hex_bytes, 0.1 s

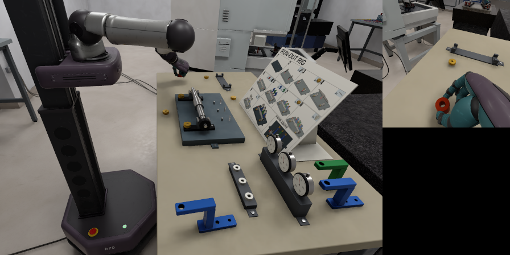R -49 431 1207, -16 86 48, 98 7 19, 12, tips 16 28 124, 16 67 125, 7 44 63, -10 42 57, -21 39 53. Base. Camera 1331, 2 55 84, 100 -4 0

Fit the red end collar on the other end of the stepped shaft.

7898067B986172E804FFF800800800800800800800800800800800800800800800800800800
